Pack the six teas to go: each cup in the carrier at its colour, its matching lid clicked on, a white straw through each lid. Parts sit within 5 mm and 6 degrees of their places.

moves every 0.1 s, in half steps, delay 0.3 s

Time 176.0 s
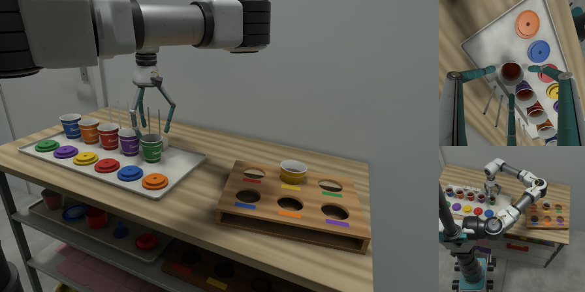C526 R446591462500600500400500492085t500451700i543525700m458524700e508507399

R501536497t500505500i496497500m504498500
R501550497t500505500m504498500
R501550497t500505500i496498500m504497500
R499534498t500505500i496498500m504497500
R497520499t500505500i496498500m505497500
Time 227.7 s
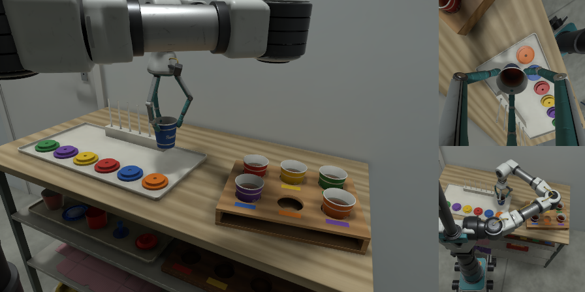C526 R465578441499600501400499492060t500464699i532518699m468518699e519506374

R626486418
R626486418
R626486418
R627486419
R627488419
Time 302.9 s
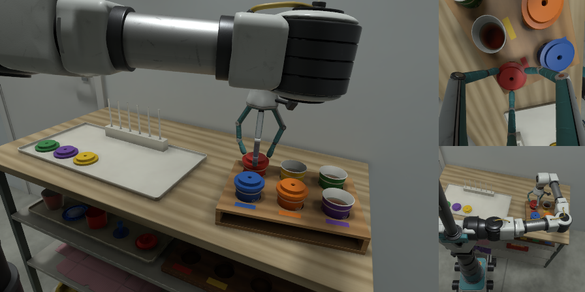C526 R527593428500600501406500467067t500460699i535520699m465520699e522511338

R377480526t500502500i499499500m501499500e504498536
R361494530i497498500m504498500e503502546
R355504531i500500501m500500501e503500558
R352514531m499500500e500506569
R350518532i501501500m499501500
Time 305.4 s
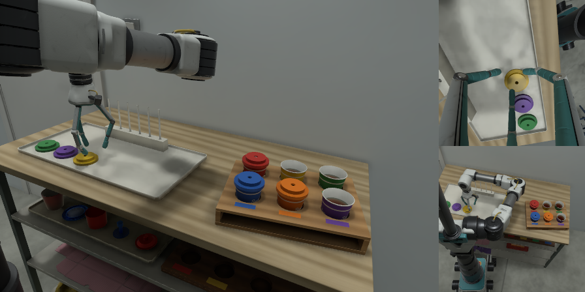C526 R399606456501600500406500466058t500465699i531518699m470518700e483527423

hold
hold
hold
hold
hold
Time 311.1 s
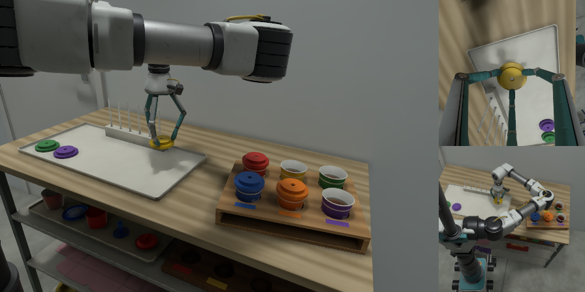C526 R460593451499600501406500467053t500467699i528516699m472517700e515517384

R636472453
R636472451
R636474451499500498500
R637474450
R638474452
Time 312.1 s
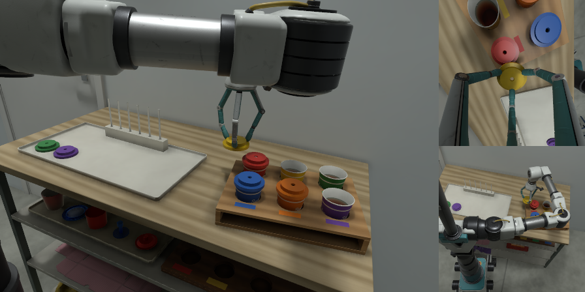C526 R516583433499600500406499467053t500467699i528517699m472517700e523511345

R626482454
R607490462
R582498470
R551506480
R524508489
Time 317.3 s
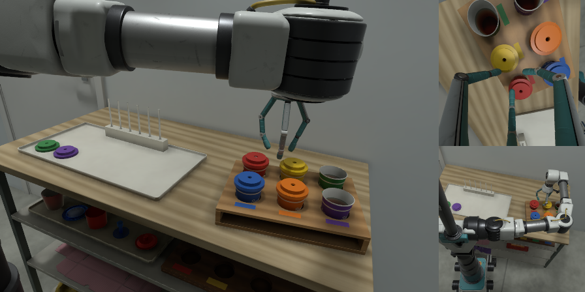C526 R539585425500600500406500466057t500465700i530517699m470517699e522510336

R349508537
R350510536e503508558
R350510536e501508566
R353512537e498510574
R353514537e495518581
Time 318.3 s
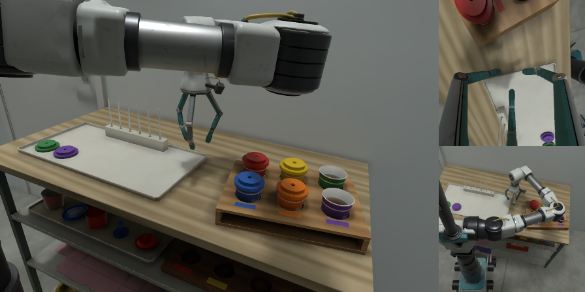C526 R481589439500600500406500466058t500464699i531517699m470517699e522515359

R352518535e456524617
R352520535
R352520535
R353520537
R353520537
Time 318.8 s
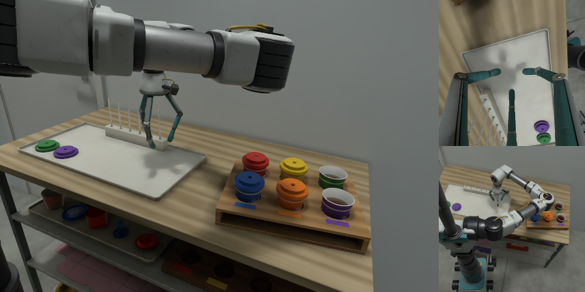C526 R452593447500600500406500466058t500464699i531517699m470517699e516521382

R353520537
R353522537
R352522535e402522599
R352522535
R353522537
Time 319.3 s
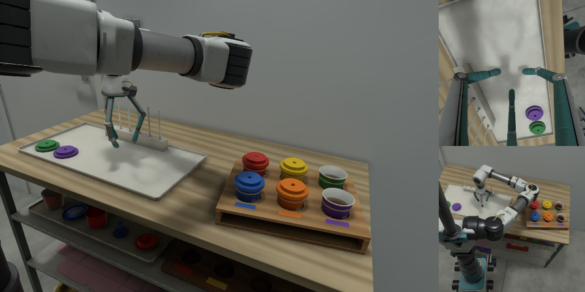C526 R423597454500600500406500466058t500464699i531517699m470517699e500526407

R355524536
R357526535
R360528533
R377528530
R401528524
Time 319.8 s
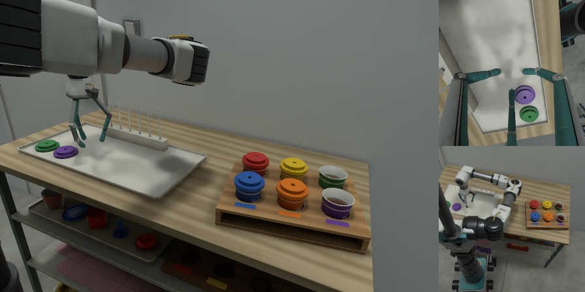C526 R394602461500600499406500466058t500464699i531517699m470517699e478531426

R436524513
R466518505
R487510501
hold
hold
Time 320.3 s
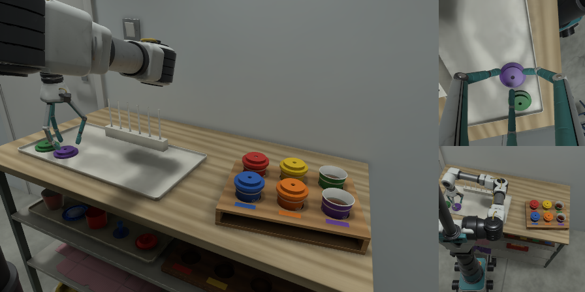C526 R373608466500600500406500466058t500464699i531517699m470517699e457535435

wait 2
R497512499
R497524499
R497530499
R497524499
R497516499
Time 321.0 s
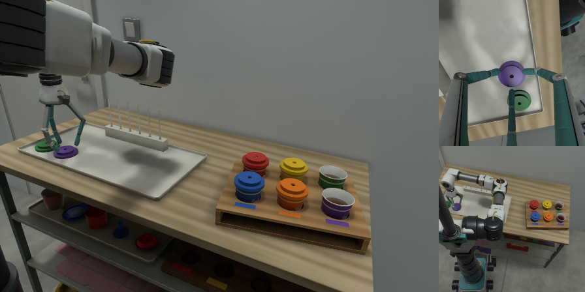C526 R373609467500600500406500466058t500464699i531517699m470517699e456536435

hold
hold
hold
R499500498t500505500i496498500m504498500
Rt500501500
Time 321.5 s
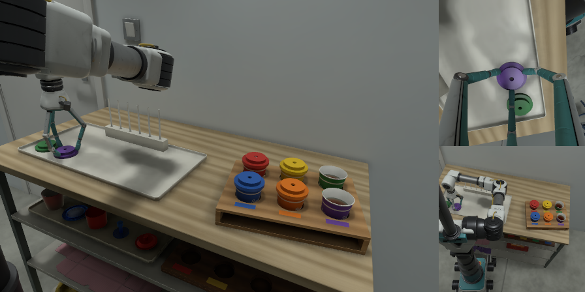C526 R372614467500600500406500466058t500464699i531517699m470517699e455538435

hold
Rt500502500i499499500m501499500
Rt500504500i497499500m503499500
R498498497
Rt500504499
Rm503498499
Rt500502499i497498499
hold
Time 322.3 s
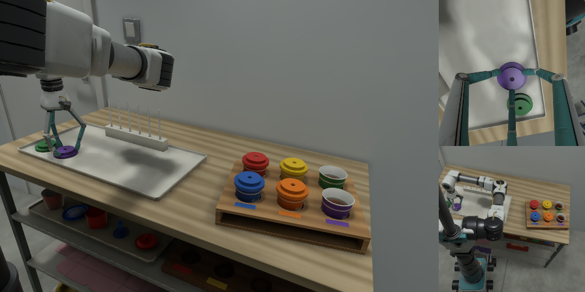C526 R373614467500600500406500466054t500466700i529516699m472517700e456538435

hold
R497494499
R499480498
R507464496
R535452485
R568448471
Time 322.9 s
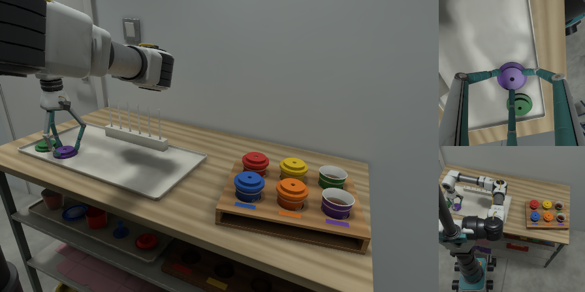C526 R373614466500600500406500466053t500467699i528516699m472516699e456538435

R597452457
R617458448
R627464444
R629466444
R631468443
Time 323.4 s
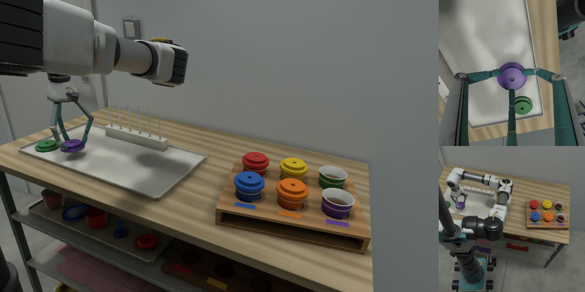C526 R384605462500600501406500466053t500467699i528516699m472516699e465534432

R631470443e615470407
R632472442
R631474443
R630476441
R630476441
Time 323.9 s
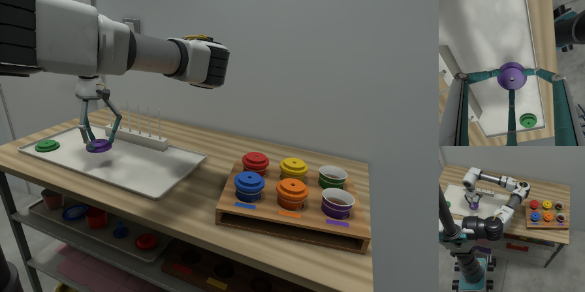C526 R410599452499600501406500466053t500467699i528516699m472516699e489530417

R632476442
R632476442
R632478442
R631478443
R631478443
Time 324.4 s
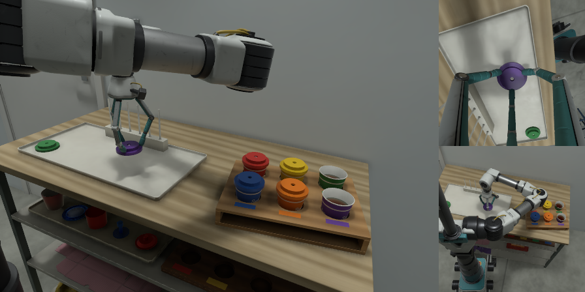C526 R437594441499600501406500466053t500467699i528516699m472516699e510524394

R631478443
R632478442
R632478442
R632478442m504499499
R632478442
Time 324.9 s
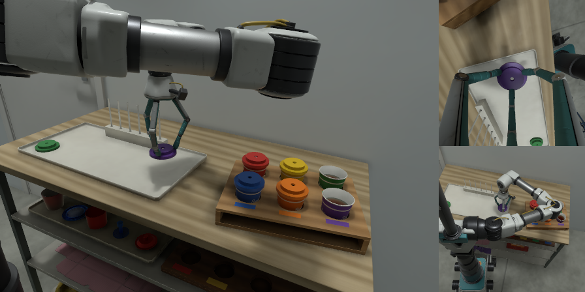C526 R464590430499600500406500466053t500467699i528516699m472516699e521518365

R632480442
R632480442
R632480442
R632478442
R632480442e480480419
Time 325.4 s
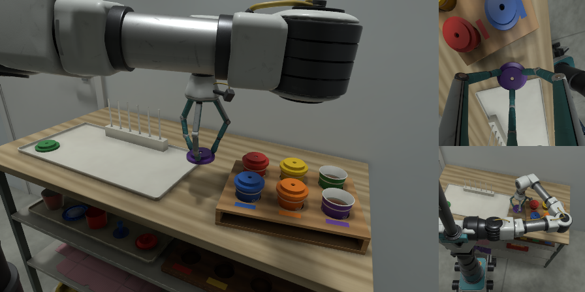C526 R492587419499600500406500466053t500467699i529516699m473517699e522511338

R632480442e481488433
R632480442
R632480442
R632482442
R632482442
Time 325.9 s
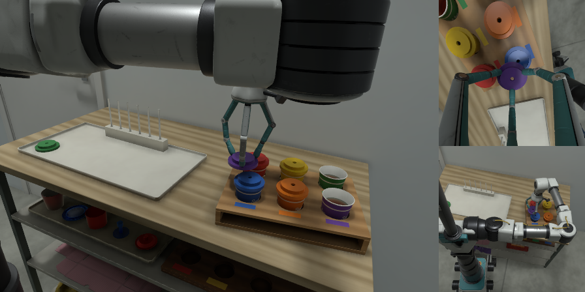C526 R519583408499600500406499466053t500467699i529516699m473517699e519506320

R632484442
R632484442
R629486444e501506502
R621488446
R602494454
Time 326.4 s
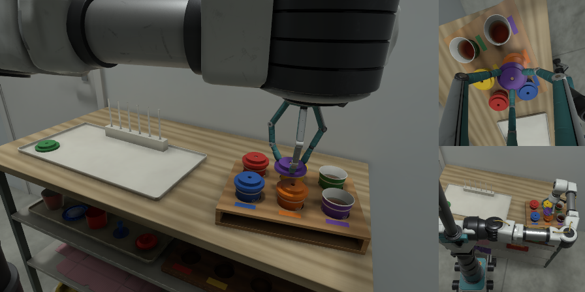C526 R546580397499600500406499466053t500467699i529516699m473517699e516504313

R578502463
R546506476
R523508487
R506506494i496499499m502498500
hold
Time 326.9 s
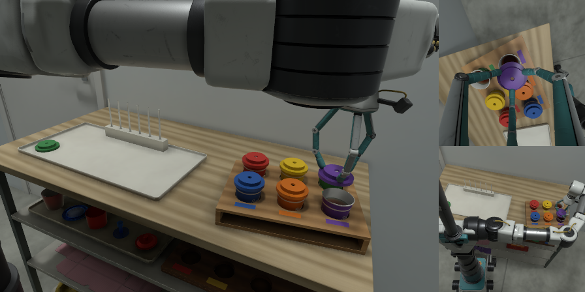C526 R568579388499600500406499466053t500467699i529516699m473517699e517505314

hold
hold
hold
R500514500m504498499
R501532502
R503546501
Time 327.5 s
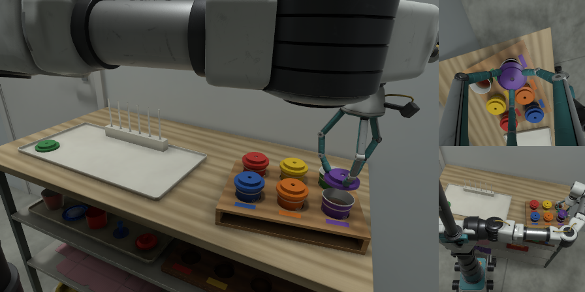C526 R570581387500600500406500466053t500467699i528517699m472516699e517505314

R501548502
R499544498
R497538499
R497534499
R497532499
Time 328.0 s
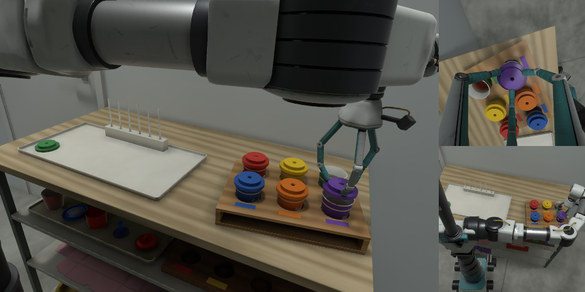C526 R571588387500600500406500466053t500467699i528517699m472516699e517505315

R497530499
R496530497i497497500m503499500
R497530499500500500500
R499526498
R499514498
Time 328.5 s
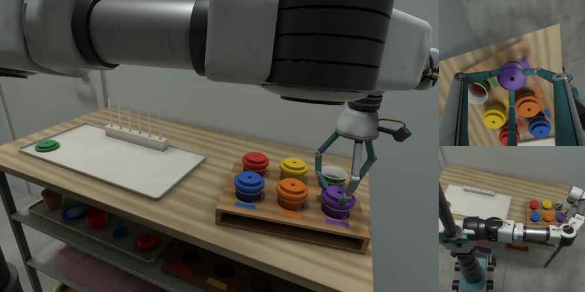C526 R571593387500600501406500467053t500467699i529516698m473516698e518505316

R499500498
R499498498
hold
R497498499
hold
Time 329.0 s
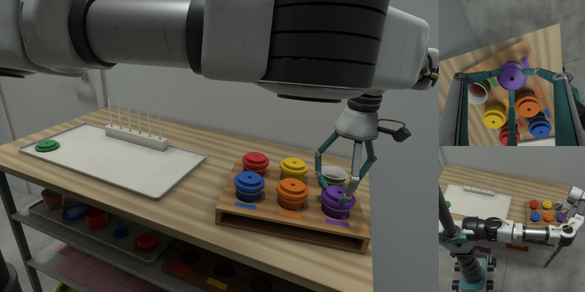C526 R571593387500600501406501467053t500466699i529516698m473516698e518505316

hold
R497498499i498498500m502498500
R497496499t500501500i499499500m500499500
Rt500499500i500501500m499500500
Ri501501500m499501500
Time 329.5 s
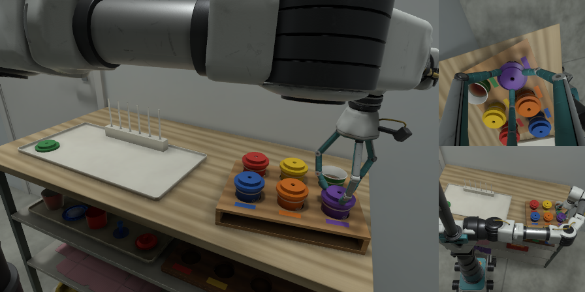C526 R571593387500600500406500467053t500467699i528517699m472517699e518505316

Rt500498500i502501500m498501500
Rt500497500i502501500m498502500
Rt500495500i505503500m495503500
hold
Rt500497500m496502500
hold
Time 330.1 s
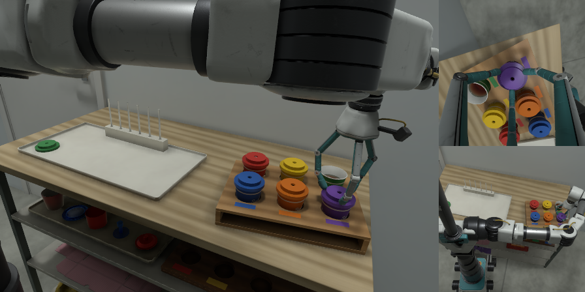C526 R571593387500600500406500466058t500464699i531518699m470518699e518505316

hold
Ri501500501
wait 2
R491478500t500503501i497498500m502498501
R481460504t500504501i495497500m504497501
R449450520t500500501i499500499m500499500e497502490
R414452535t500503499i495497499m504498499e496500489
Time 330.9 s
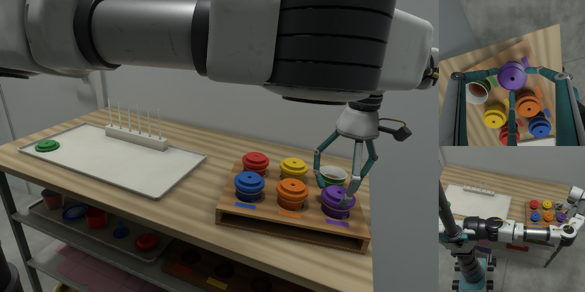C526 R571593387500600500406500466068t500460699i535520700m465520699e518505316

R382464548t500501500i499499500m501499500e496502489
R366476552
R359488556
R358494557
R356500558
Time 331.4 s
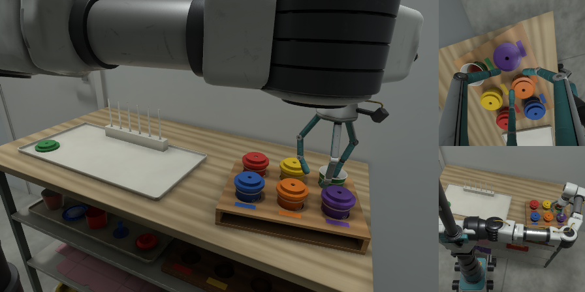C526 R561586392500600501406501467058t500464699i530517699m469518699e517505313

R356502558
R355504556
R357506555
R358506557
R358508557
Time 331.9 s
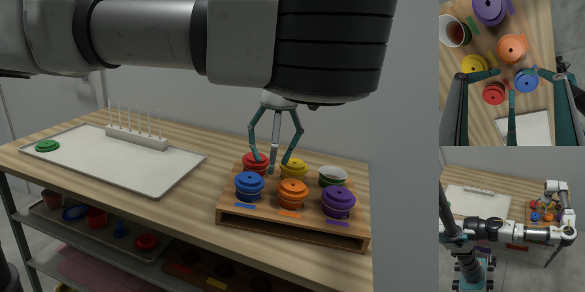C526 R530585404501600500406501467059t500464700i531517699m469517700e517505315

R358510557
R358510557
R358510557
R358512557e512524608
R358512557e505524619
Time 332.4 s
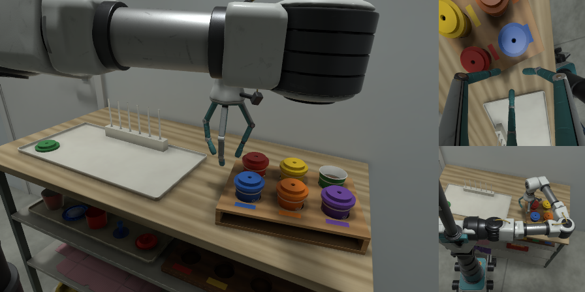C526 R502587416501600500406501467059t500464700i531517699m469517700e521508327

R358512557
R357512555
R357514555
R358514557
R358516557e460530644
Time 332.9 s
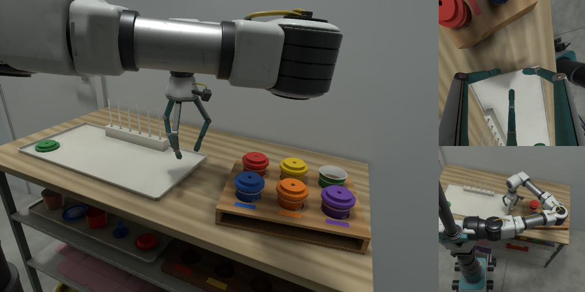C526 R474590427500600500406500467059t500464700i531517699m469517700e523514351

R358516557
R358516557
R357514555
R358514557
R357516555
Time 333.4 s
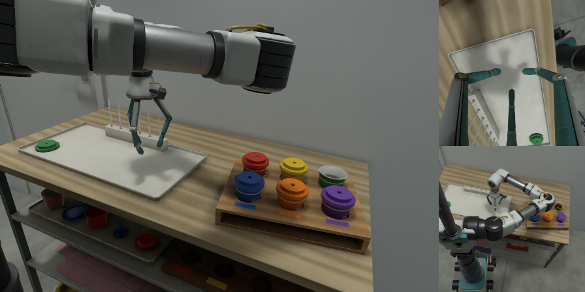C526 R446593439500600500406500467059t500464700i531517699m469517700e516521381

R359516556e403524617
R359516556e399516610
R359516556e392514602
R358516557e387516593
R358518557
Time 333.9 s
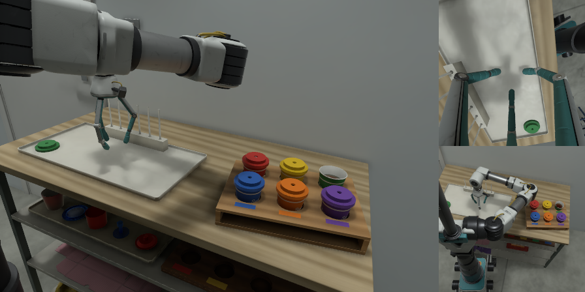C526 R418597450500600500406500467059t500464700i531517699m469517700e498527409

R358518557
R359518556
R359518554
R359520554
R361522555
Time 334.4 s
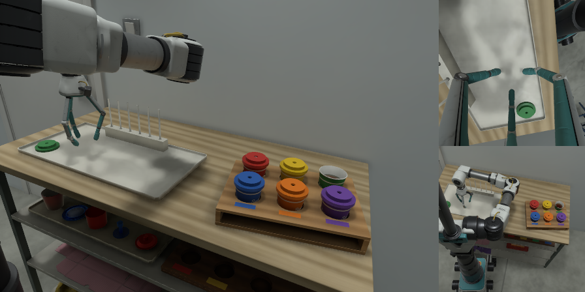C526 R389601462500600500406500467059t500464700i531517699m469517700e474530428

R365524553
R381524546
R404524538
R438520524
R466516512
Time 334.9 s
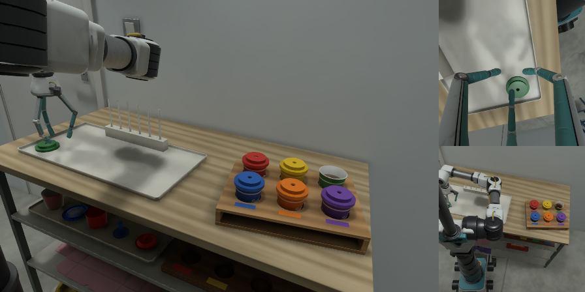C526 R365605472500600499406500467059t500464700i531517700m469517700e447532439

R486510503
hold
hold
hold
hold
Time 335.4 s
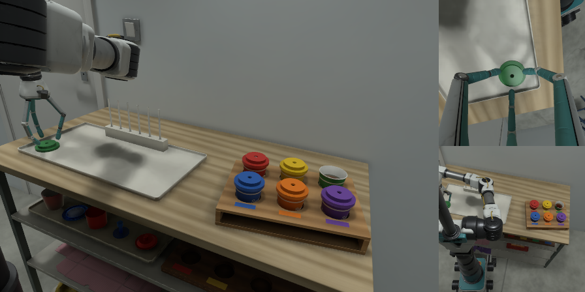C526 R352609477500600500406500466059t500464700i531517700m469517700e433534440

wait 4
R499500498
hold
hold
R501510497
R500522496
R500528496
R498524497
R497516499
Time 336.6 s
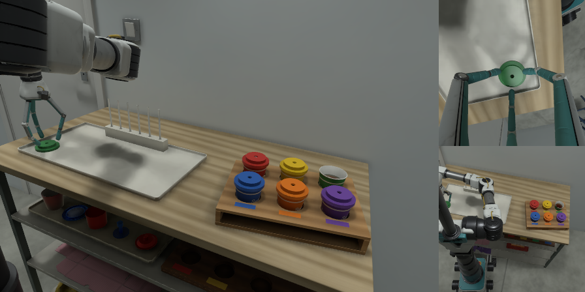C526 R352610477500600500406500467059t500464700i531517700m469517700e433534440

hold
hold
R499504498499500498500m500501500
Ri500501500
hold
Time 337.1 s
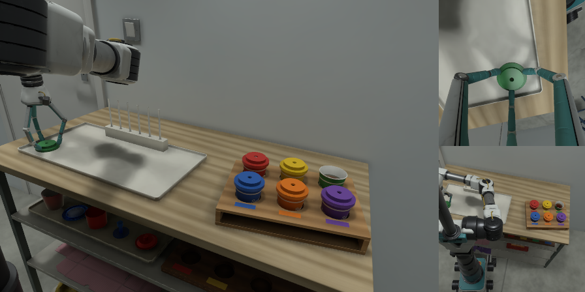C526 R352614476500600500406500466058t500464700i531517699m469517699e433536440

R499502498t500504499i498499500m503500500
Rt500506499i496498500m504498500
R499500498
Rt500499500i496498500m499500500
Rt500502500m503498500
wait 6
R499498498
R499494498
R502480499
R510464497
R539452487
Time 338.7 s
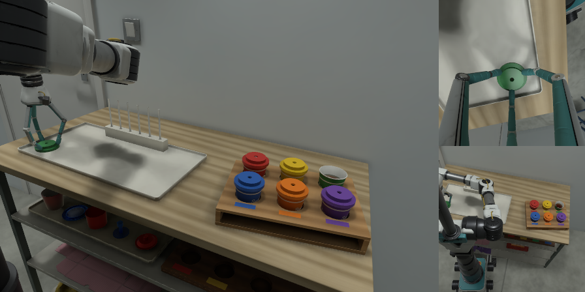C526 R352614476500600500406500466054t500467700i528516699m470517699e433536440

R574450477
R608452467
R627458461
R638464456
R642468455
